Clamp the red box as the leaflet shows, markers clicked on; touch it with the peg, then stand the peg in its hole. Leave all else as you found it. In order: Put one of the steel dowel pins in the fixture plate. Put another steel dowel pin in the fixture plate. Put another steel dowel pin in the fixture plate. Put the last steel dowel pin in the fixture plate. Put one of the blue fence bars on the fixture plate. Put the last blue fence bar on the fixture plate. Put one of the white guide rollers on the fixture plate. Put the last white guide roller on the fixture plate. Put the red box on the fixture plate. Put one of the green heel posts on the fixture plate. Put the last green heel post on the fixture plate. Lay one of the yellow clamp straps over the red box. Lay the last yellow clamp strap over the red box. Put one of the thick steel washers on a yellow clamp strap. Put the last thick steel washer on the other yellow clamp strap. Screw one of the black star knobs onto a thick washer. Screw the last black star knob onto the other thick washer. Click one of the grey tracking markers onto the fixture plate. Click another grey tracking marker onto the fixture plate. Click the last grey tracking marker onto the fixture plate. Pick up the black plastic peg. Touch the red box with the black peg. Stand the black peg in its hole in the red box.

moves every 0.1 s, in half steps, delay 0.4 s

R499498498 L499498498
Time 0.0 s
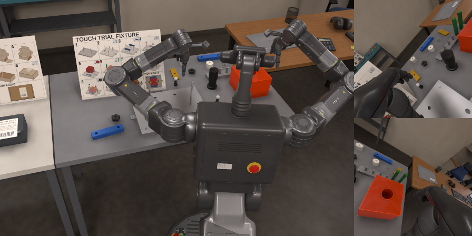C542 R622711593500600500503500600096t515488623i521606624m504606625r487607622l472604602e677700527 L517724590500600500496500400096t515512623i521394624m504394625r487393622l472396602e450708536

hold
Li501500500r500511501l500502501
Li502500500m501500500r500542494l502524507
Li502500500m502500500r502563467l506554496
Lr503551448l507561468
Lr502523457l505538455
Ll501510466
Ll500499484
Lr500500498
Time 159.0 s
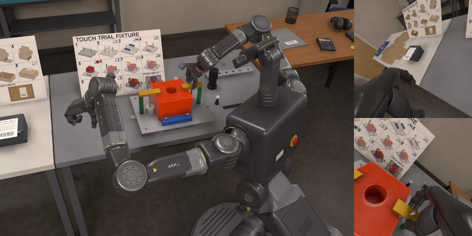C542 R527736572499600500470499595025t514526624i523566625m506566625r490543556l478542551e596678597 L424718483500600500596500473061t515491625i524415625m506416626r490459566l478460559e474706412

hold
R503496501t501511498i499494499m500493498
Rt500504499i500498499m500497499
Rt500499500i500501500m500501500
R502494499i500502500
R502480499t500499500i500502500m500502500
R502462499t500498500i500503500m500502500
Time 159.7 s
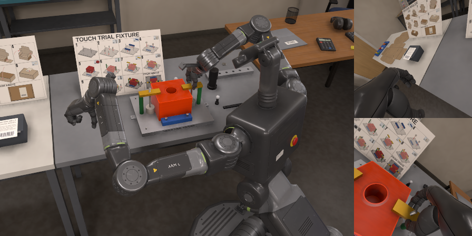C542 R527736572499600500470499595025t514526624i523566625m506566625r490543556l478542551e597678597 L424718483500600500596500473061t515491625i524415625m506416626r490459566l478460559e474706412

R503450501t500495500i500505500m500506500r500499501l500500501
R505448502t501492500i500509500m500509500r500498504l500499504e511474491
R508456509i500507500l501497504
R511468515r500499507l500499504
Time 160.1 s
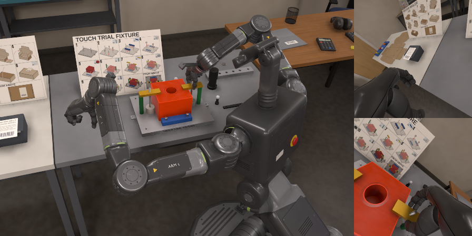C542 R527734572499600500470499595029t514524624i523569625m506568625r490543556l478542551e597676597 L424718483500600500596500473061t515491625i524415625m506416626r490459566l478460559e474706412

R508486514r500499505l500500502
R505494507r500500504l501500502
Rr500500502l501500502
Rr500500502
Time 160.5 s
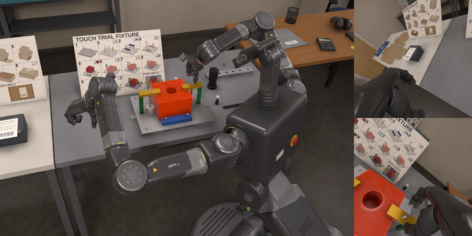C542 R528724573499600500470499595045t515517624i524577625m506577625r490541560l478539554e600673596 L424718483500600500596500473061t515491625i524415625m506416626r490459566l478460559e474706412

Rl500500502
Rt500499500i500502501
Rt500493501i498509502m499490495
R503498501t500483501i495518501m499474480
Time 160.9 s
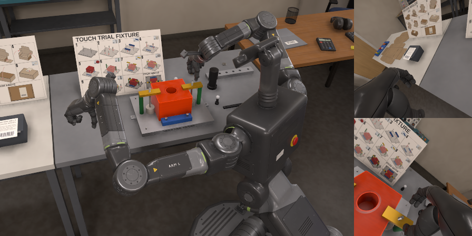C542 R528724574499600500470499595047t515516624i524578625m506578625r490541565l479540557e601673596 L424718483500600500596500473061t515491625i524415625m506416626r490459566l478460559e474706412

Rt500477499i494522498m500468460
Rt500480498i494518497m500480461l501500501
Rm501492474
Rt500495499m501499489
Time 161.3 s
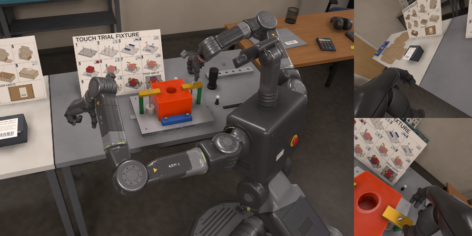C542 R528723574499600500470499595053t515508626i521588627m505565618r490540566l478539559e601673596 L424718483500600500596500473061t515491625i524415625m506416626r490459566l478460559e474706412

Rm501499494
hold
R510502513t500505501i499489501
R523508538500496500500t500510501i499484500
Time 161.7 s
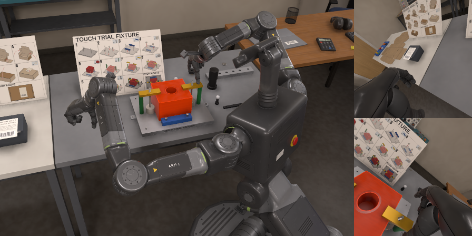C542 R528723574499600500470499595071t515489623i516606624m506544578r490540566l479539559e601673596 L424718483500600500596500473061t515491625i524415625m506416626r490459566l478460559e474706412

R539516568500490500500t500514500i499485496
R553524595500486500500t500512497i500487488
R560528611498484501500t500511491i501488484e614548535
R562530615500484500500t501513484i502489488
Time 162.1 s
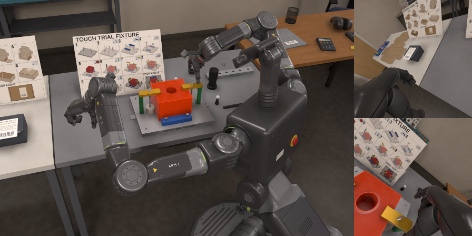C542 R530724577499600500469499595061t515493624i515595625m507544575r490540566l479539559e604674598 L424718483500600500596500473061t515491625i524415625m506416626r490459566l478460559e474706412

R563528614500484500500t501510486i501495494
R563528612500482500500t501511491i501497499
R562528615500482500500t500504497i500497500e602550499
R562528615502484499500t500503499
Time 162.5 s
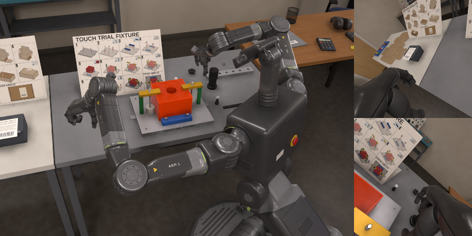C542 R541730598499600500459500591035t516511616i516577609m507544575r490540566l479539560e625683605 L424718484500600500596500472061t515491625i524415625m506416626r490459566l478460559e474706412

R561528613503484501500t500500499m500500499
R562530615500484500500t500504499i500497499m500500498r500500499l500500499
R562528617500484500500t500499500i500499500m499500500r500500501l500499500
R561528613501484502500t500502500i500497499m500500499r500500499l500500499
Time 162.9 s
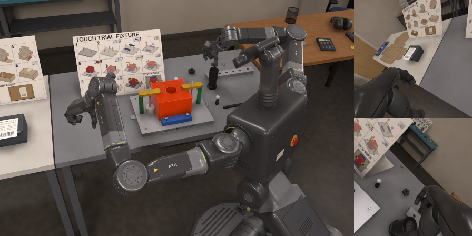C542 R553736620500600499449500586024t516519607i516573608m507544575r490540566l479539560e645694605 L424718483500600500596500473061t515491625i524415625m506416626r490459566l478460559e474706412

R561530613503484501500t501500500i500501500m500500501r500500501l500500501e529520492
R561530613502482499500e515510495
R558544606502482499500
R548568590500482500500
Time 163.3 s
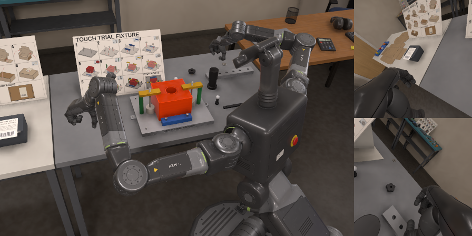C542 R565742643500600499439501579022t516521606i517571607m506543574r490540566l479539559e656702603 L424718484500600500596500473061t515491625i524415625m506416626r490459566l478460559e474706412

R536582567503486501500
R522578540503490501500
R510558517
R503526503
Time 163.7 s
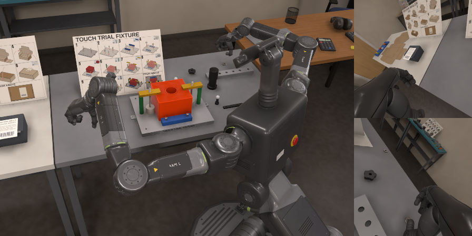C542 R576752665500600499430501571021t517521606i517572607m506544574r490540567l478539560e657705602 L424718484500600500596500473061t515491625i524415625m506416626r490459566l478460559e474706412

hold
R501496497
hold
R499500498
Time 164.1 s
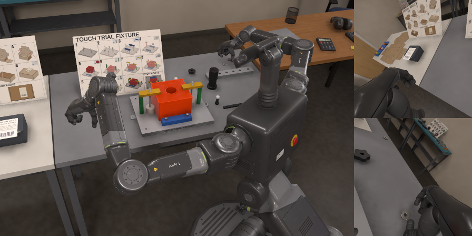C542 R579764671500600499427500568021t517521606i517572607m506544574r490540567l478539560e656708603 L424718484500600500596500473061t515491625i524415625m506416626r490459566l478460559e474706412

R499510498
R498522496
R500530496
R500532496
R501524497
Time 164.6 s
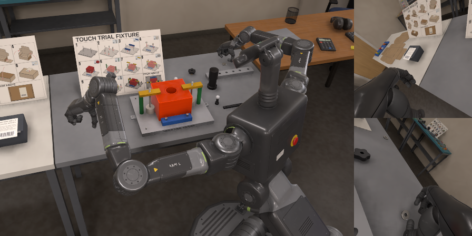C542 R579764670500600500427500568021t517521606i517572607m506544574r490540567l478539560e656708603 L424718484500600500596500473061t515491625i524415625m506416626r490459566l478460559e474706412

R502516499
hold
hold
R501498497
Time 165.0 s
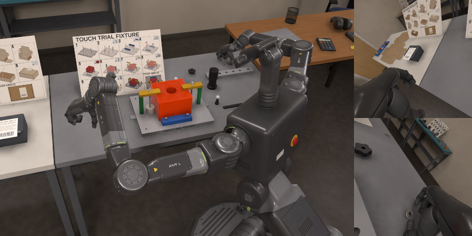C542 R579771670500600500427500568021t517521606i517572607m506544574r490540567l478539560e655710604 L424718484500600500596500473061t515491625i524415625m506416626r490459566l478460559e474706412

hold
hold
Rt500505500i500495500
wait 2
Rt500502500i500495500
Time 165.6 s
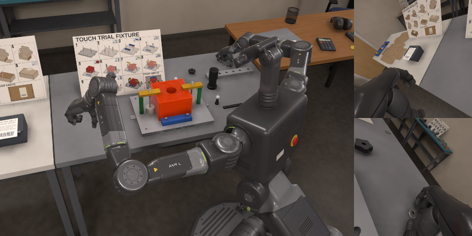C542 R579772670500600500427500568021t517521606i517572607m506544574r490540567l478539560e655710604 L424718484500600500596500473061t515491625i524415625m506416626r490459566l478460559e474706412

hold
Rt500502500i500495500
Rt500503500i500495500
Rt500501500i500499500
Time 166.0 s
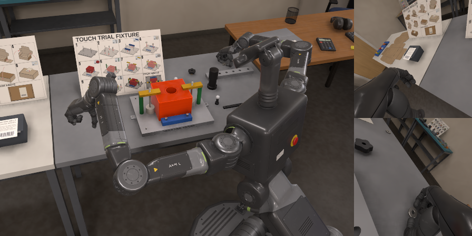C542 R579772670500600500427500568014t517526606i517567607m506544574r490540567l478539560e655710604 L424718484500600500596500473061t515491625i524415625m506416626r490459566l478460559e474706412

Rt500501499i500498499m500500499r500500499l501500499
Rt501502499i501497498m500500497r500500497l501500497
hold
Rt500504499i501495498m500500497r500500497l501500497
Rm500500497r500500497l500500498
Rm500500497r500500497l500500498
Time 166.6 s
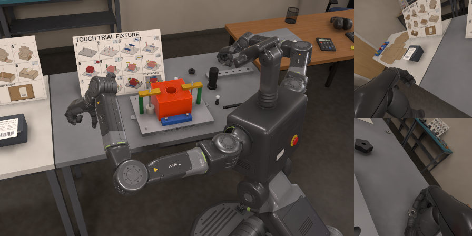C542 R579772670500600500427500568010t517528606i518563608m506544573r490540565l479539559e655710604 L424718484500600500596500473061t515491625i524415625m506416626r490459566l478460559e474706412

Rm500500497r500500497l500500498
hold
Rm500500497r500501498l500501498
hold
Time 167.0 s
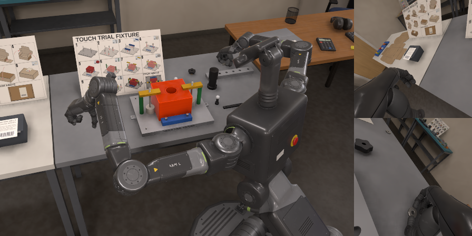C542 R579772670500600500427500568009t518529607i518563608m506544569r490540562l479539556e655710604 L424718483500600500596500473061t515491625i524415625m506416626r490459566l478460559e474706412

hold
R501484497m500501499r500501499l500501499
R498466496
R494436487
R488416473r500501499
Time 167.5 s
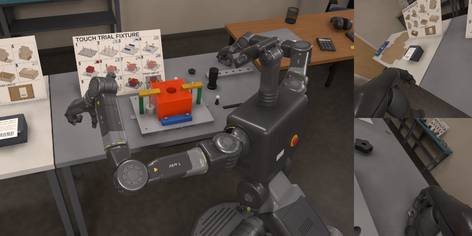C542 R579772670500600500427500568009t518529607i518563608m506544566r490541559l478540553e655710604 L424718484500600500596500473061t515491625i524415625m506416626r490459566l478460559e474706412

R476398450499500498500
R463398431
R453412409498498496500
R447436394e495474502
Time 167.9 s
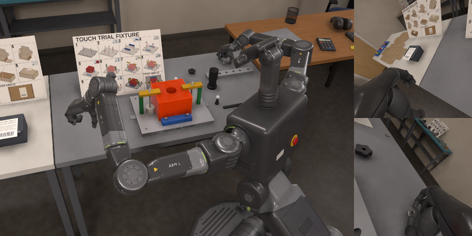C542 R578764669500600500427500568010t518529607i518563608m506545565r490542558l478541552e657708603 L424718484500600500596500473061t515491625i524415625m506416626r490459566l478460559e474706412

R441454386
R438464379497500499500
R437468377
R440468378497500497500
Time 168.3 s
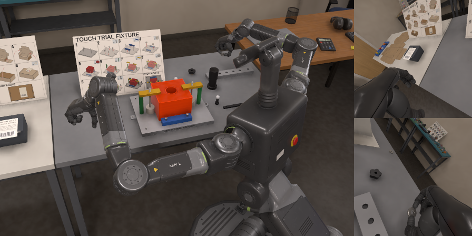C542 R570746654501600499427501568010t518529607i518563608m506545565r490542558l478541552e657704602 L424718483500600500596500473061t515491625i524415625m506416626r490459566l478460559e474706412

R440468380e444466512
R439470381e435460511
R439470381497500499500e430456509
R440470380e417452504
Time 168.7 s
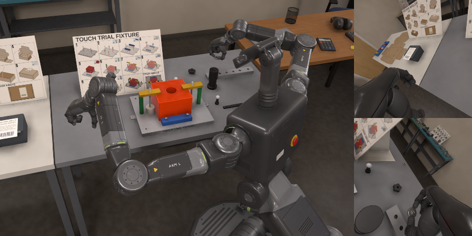C542 R558739630502600499427502568010t518529607i518563608m506545565r490542558l478541552e651700604 L424718483500600500596500473061t515491625i524415625m506416626r490459566l478460559e474706412

R440468380497500497500
R440470380
R440468378
R443474385497498499500e396454478
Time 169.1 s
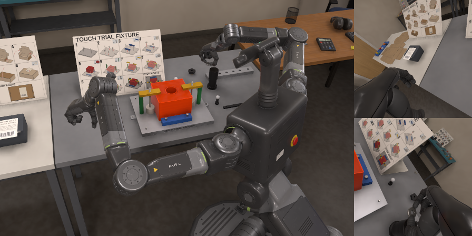C542 R545733607503600497427504568010t518529607i518563608m506545565r490542558l478541552e638691606 L424718483500600500596500473061t515491625i524415625m506416626r490459566l478460559e474706412

R456494410e419466479
R473514444
R491518474
R499508492
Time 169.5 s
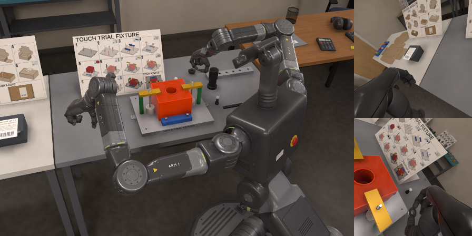C542 R533728583505600496427506568010t518529607i518563608m506545565r490542558l478541552e617681604 L424718483500600500596500473061t515491625i524415625m506416626r490459566l478460559e474706412

hold
hold
hold
hold
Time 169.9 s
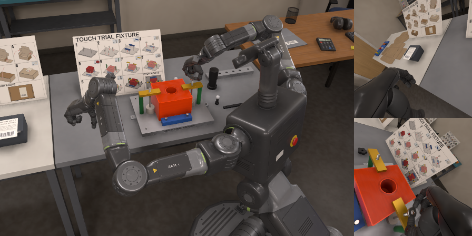C542 R527729572505600496427507568010t518529607i518563608m506545565r490542558l478541552e610680602 L424718483500600500596500473061t515491625i524415625m506416626r490459566l478460559e474706412

hold
R503498503
hold
hold
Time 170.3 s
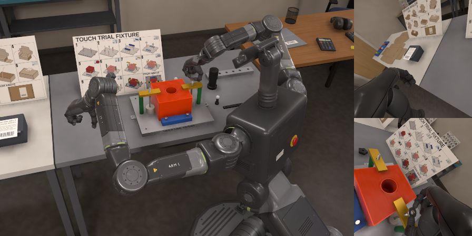C542 R527730572505600495427507567010t518529607i518563608m506545565r490542558l478541552e610680602 L424718483500600500596500473061t515491625i524415625m506416626r490459566l478460559e474706412

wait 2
R503500501
R503504501
R504508500
R504510500
R504510498
